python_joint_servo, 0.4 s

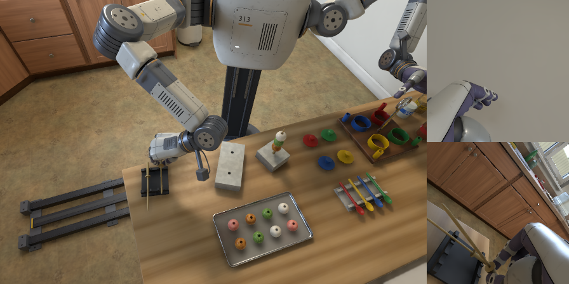R joints 106 24 -126 95 -96 107 -40, 527 -253 78, -17 -23 -96, 19 -96 20, 0, tips 15 37 125, 16 57 126, 7 44 71, -10 41 63, -21 39 57. L joints 28 132 -80 141 105 68 55, 371 443 295, 87 -48 -6, -46 -78 -42, 96, tips 15 12 123, 21 -106 124, 4 -106 125, -13 -107 122, -28 -104 102. Torso joints 619. Base. Camera 921 -95 755, -59 -1 -81, -9 99 5
right.servo_j([1.856, 0.424, -2.192, 1.654, -1.677, 1.864, -0.691])
right.gripper.move(0.000)
right.move_thumb(0.015, 0.037, 0.125)
right.move_index(0.016, 0.057, 0.126)
right.move_middle(0.007, 0.044, 0.071)
right.move_ring(-0.010, 0.041, 0.063)
right.move_little(-0.021, 0.039, 0.057)
left.servo_j([0.490, 2.311, -1.393, 2.452, 1.840, 1.193, 0.966])
left.gripper.move(0.096)
left.move_thumb(0.015, 0.012, 0.123)
left.move_index(0.021, -0.106, 0.124)
left.move_middle(0.004, -0.106, 0.125)
left.move_ring(-0.013, -0.107, 0.122)
left.move_little(-0.028, -0.104, 0.102)
torso.move(0.619)
base.move(0.000, 0.000, 0.000)

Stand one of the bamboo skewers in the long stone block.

right.servo_j([1.911, 0.459, -2.140, 1.932, -1.769, 1.824, -0.301])
right.move_thumb(0.015, 0.040, 0.124)
right.move_index(0.016, 0.054, 0.125)
left.servo_j([0.490, 2.311, -1.392, 2.452, 1.842, 1.192, 0.966])
